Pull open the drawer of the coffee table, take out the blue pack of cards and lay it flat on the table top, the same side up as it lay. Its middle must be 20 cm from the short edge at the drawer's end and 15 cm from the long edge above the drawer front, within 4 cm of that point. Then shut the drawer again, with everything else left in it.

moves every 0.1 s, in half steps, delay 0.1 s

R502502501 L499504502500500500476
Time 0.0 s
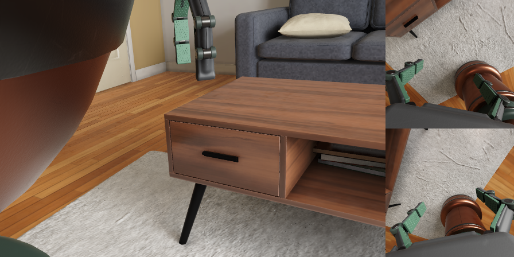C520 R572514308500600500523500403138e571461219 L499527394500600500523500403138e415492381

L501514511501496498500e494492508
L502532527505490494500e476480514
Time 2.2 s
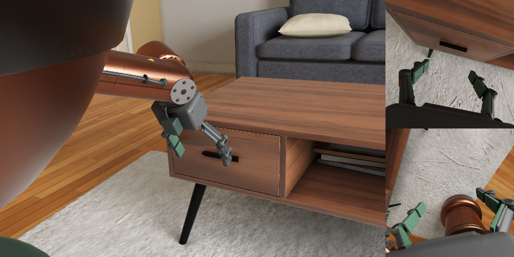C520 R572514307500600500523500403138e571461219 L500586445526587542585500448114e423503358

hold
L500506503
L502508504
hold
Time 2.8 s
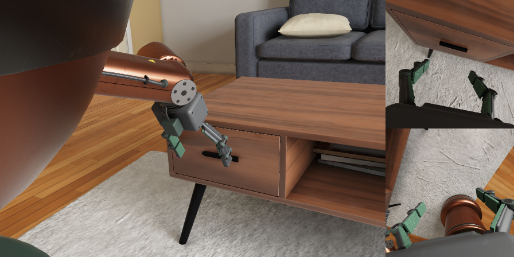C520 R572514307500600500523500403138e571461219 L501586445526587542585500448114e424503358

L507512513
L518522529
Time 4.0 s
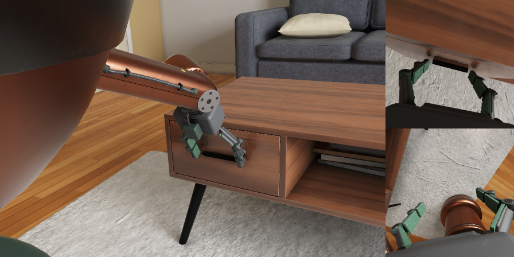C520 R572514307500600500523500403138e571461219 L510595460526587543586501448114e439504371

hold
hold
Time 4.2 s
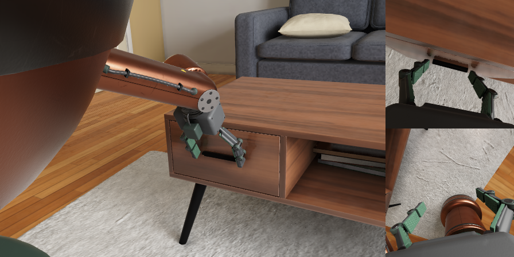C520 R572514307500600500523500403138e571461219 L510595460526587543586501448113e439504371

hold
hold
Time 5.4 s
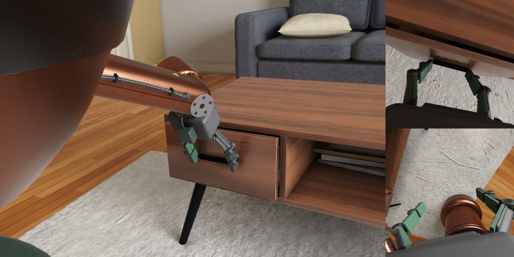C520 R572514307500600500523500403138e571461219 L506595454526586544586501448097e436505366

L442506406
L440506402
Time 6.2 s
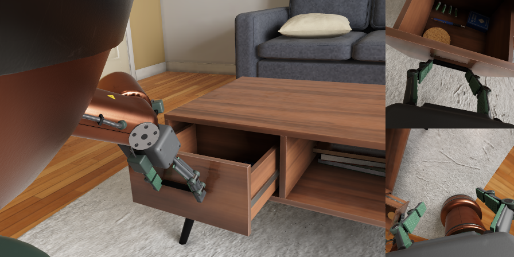C520 R572514307500600500523500403138e571461219 L485595421526586544586501448097e416501335

L473506453
L485506470
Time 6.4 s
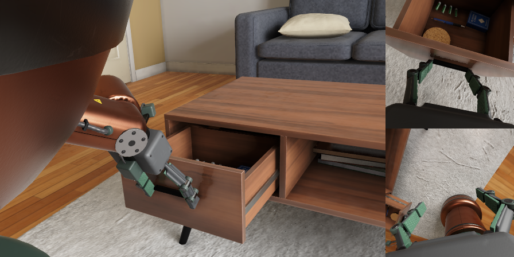C520 R572514307500600500523500403138e571461219 L482594416526586544586501448097e413499329

hold
hold
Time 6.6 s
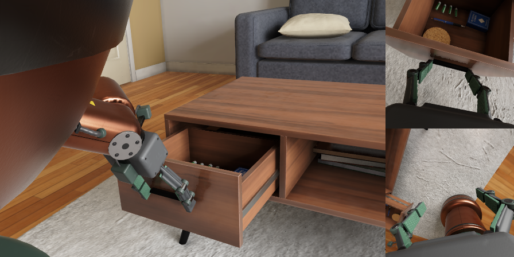C520 R572514307500600500523500403138e571461219 L481594414526586544586501448097e412498327

hold
L501506496497500500513
hold
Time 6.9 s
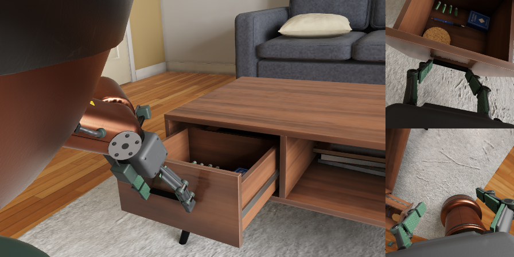C520 R572514307500600500523500403138e571461219 L481594414525586544586501448097e412498327

L501506496
hold
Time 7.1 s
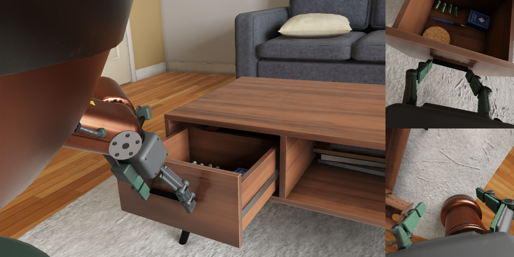C520 R572514307500600500523500403138e571461219 L481595413525587543586501448102e412498327

L496502499
L490486490
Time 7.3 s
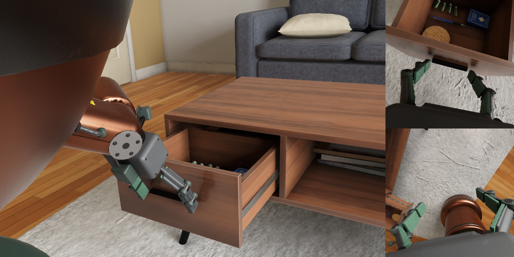C520 R572514307500600500523500403138e571461219 L481595413525587543586500448110e412498327

L485464480
L486432482
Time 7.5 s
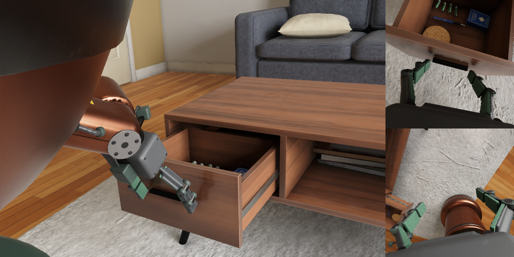C520 R572514307500600500523500403138e571461219 L480594412525587543586501448110e411498326

L492408494496502502500
L502396520492502504500e442472541
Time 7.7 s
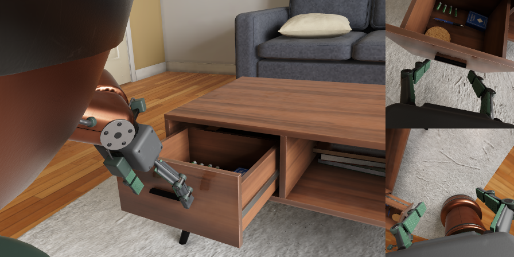C520 R572514307500600500523500403138e571461219 L479588410525587543586501449110e408495323

L514400541488502506500
L531424567483502509500
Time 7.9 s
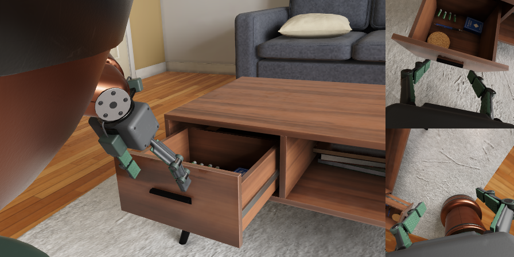C520 R572514307500600500523500403138e571461219 L478578411525588541585500448110e403493325

L545452589477500513500
L557474606473500515500
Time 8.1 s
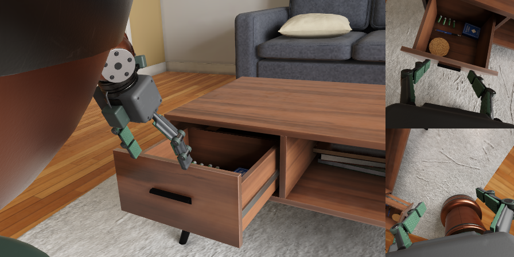C520 R572514307500600500523500403138e571461219 L480570416523590537585500448110e401493334

L558488611472500516500
L557490608474500517500
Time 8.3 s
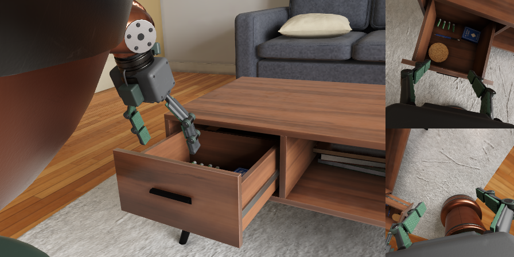C520 R572514307500600500523500403138e571461219 L485567425519594530585499448110e405495349

L552492602475500516500
L544492583480500512500
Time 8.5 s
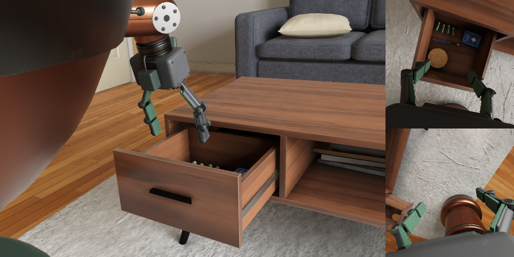C520 R572514308500600500523500403138e571461219 L490566435514597522585499448110e412497364

L532496563485500509500
L517498534
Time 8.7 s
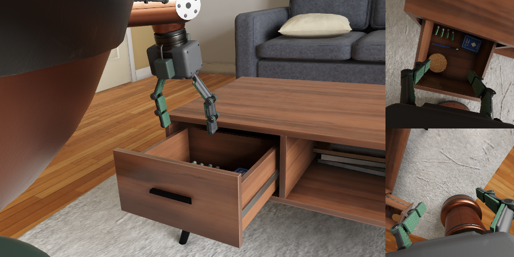C520 R572514307500600500523500403138e571461219 L494565443510598514585499448110e420497376

hold
L500504503
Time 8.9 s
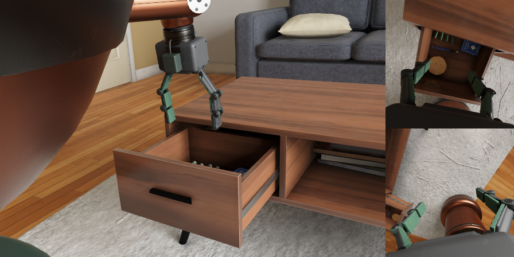C520 R572514307500600500523500403138e571461219 L496565447508599511585499448110e425496381

hold
hold
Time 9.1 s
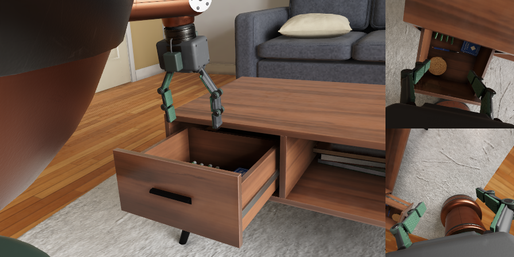C520 R572514307500600500523500403138e571461219 L496565448508599511585499448110e425496381

hold
L516518502501502498460
L532534502504502498460
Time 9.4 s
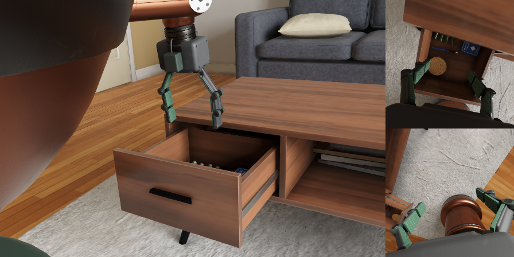C520 R572514307500600500523500403138e571461219 L496565448508599512585499448110e425496381

L554554502505504497460
L567568502508504496460
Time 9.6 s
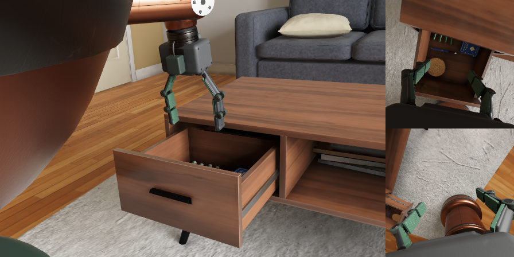C520 R572514307500600500523500403138e571461219 L499567448509599512585499447106e427497381

L578574505509504495460
L580578505509504495460
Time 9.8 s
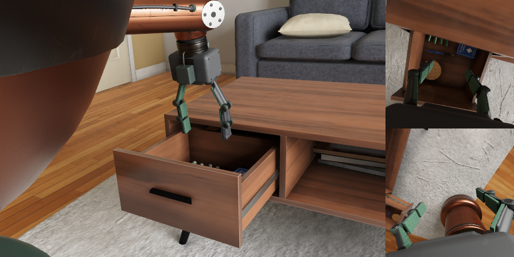C520 R572514307500600500523500403138e571461219 L505573448510599514584499446091e431498381

L579580509509504495460
L573580511509504495463
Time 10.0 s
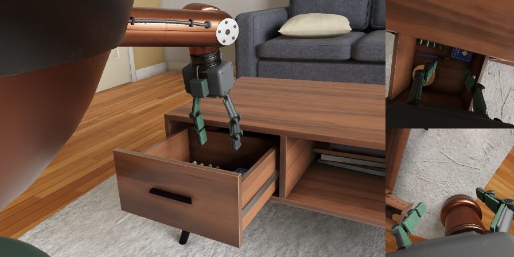C520 R572514307500600500523500403138e571461219 L512579449511598517584500445073e438500381

L561576520508504496500
L547568524505502497500
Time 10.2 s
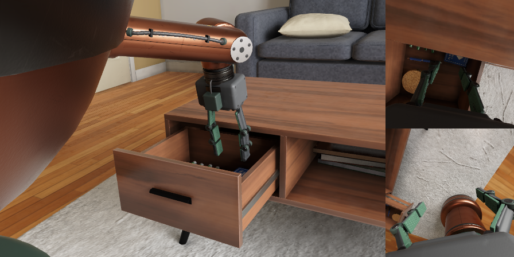C520 R572514307500600500523500403138e571461219 L519587449513597519583500444055e445501381

L533556526
L521544522
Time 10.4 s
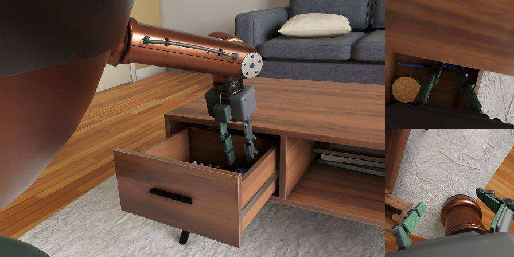C520 R572514307500600500523500403138e571461219 L524593451514597520582500443037e452502382

L510528516
hold
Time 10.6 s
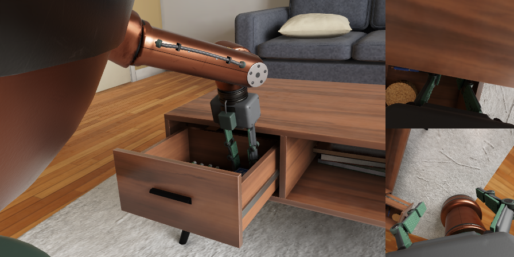C520 R572514307500600500523500403138e571461219 L526597453514597521582500443036e457501383

hold
hold
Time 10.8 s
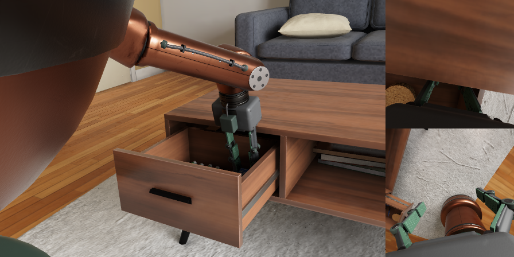C520 R572514307500600500523500403138e571461219 L526598454514597521582500443036e459501384

hold
L500518500
L503530500
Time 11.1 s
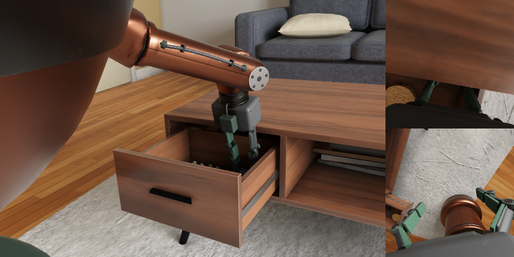C520 R572514307500600500523500403138e571461219 L526598454514597521582500443036e458501384

L508530493501494498500
L513516490501490498500
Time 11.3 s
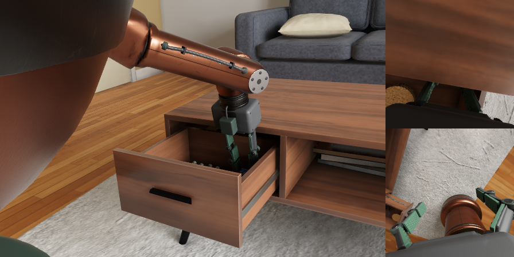C520 R572514307500600500523500403138e571461219 L526600454514597521582500443036e460501384

L505516484500490500500
L499516479
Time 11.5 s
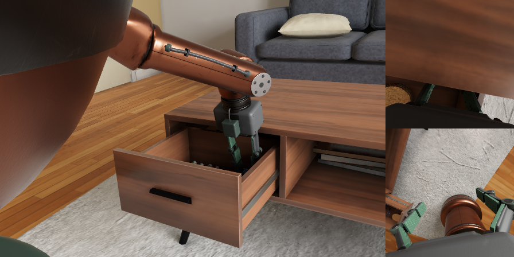C520 R572514307500600500523500403138e571461219 L528600454515596523584500446036e461501383

L482516468
L468516450
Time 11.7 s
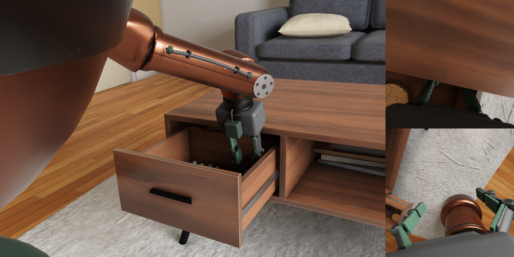C520 R572514307500600500523500403138e571461219 L528600453514596523585500447036e461502382

L458516437
L450516431
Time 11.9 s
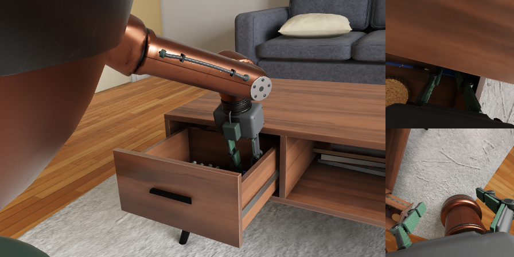C520 R572514307500600500523500403138e571461219 L526600448514596523585500448036e457503379

L453516433
L461516446
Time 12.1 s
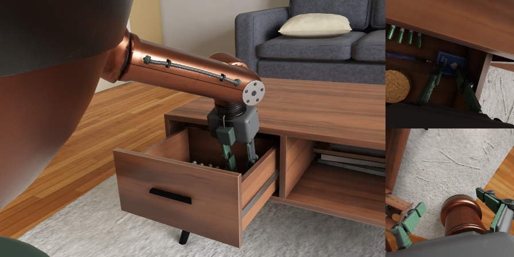C520 R572514307500600500523500403138e571461219 L522600442515596523585500447036e451505374

L475516467
L487516485
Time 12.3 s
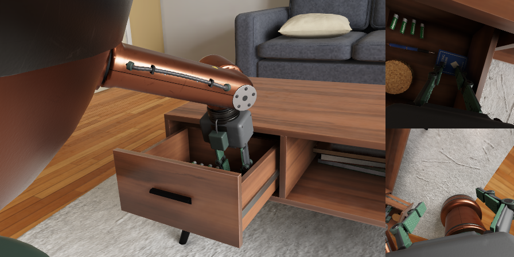C520 R572514307500600500523500403138e571461219 L519600437515596524585500447036e446506370

hold
hold
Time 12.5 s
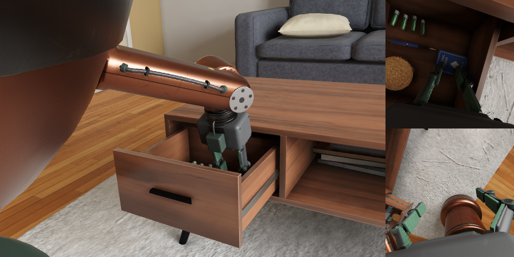C520 R572514307500600500523500403138e571461219 L518600436515596524585500447036e444506369

L494500495498508503500
L494486498498522503500
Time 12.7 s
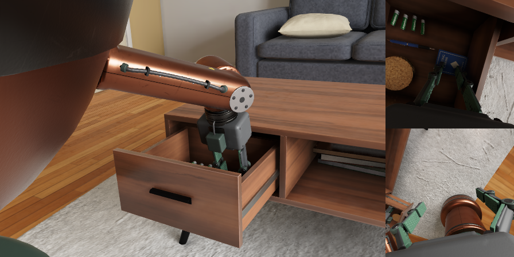C520 R572514307500600500523500403138e571461219 L518600436515596524585500447036e445506369

L498484506499546502500
L503490510500566500500
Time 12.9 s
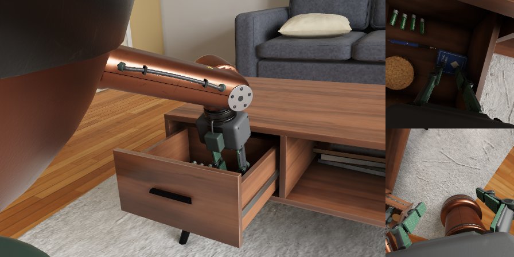C520 R572514308500600500523500403138e571461219 L517600435515596522582500443036e443505369

L503500510497578500500
L503502510497582500540
